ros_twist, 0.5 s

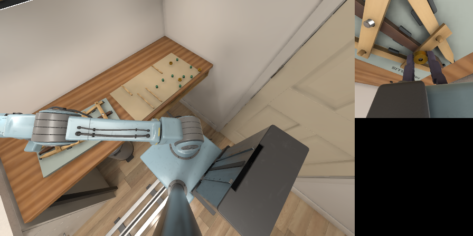R 575 467 933, 0 0 -100, -69 72 0, 25. Base. Camera -17 140 1545, 30 -32 -90, -72 -69 0

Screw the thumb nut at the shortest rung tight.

twist: {linear: {x: 0.000, y: 0.000, z: 0.000}, angular: {x: 0.00, y: 0.00, z: 0.00}}
gripper: {position: 0.040}
cmd_vel: {linear: {x: 0.000, y: 0.000}, angular: {z: 0.000}}
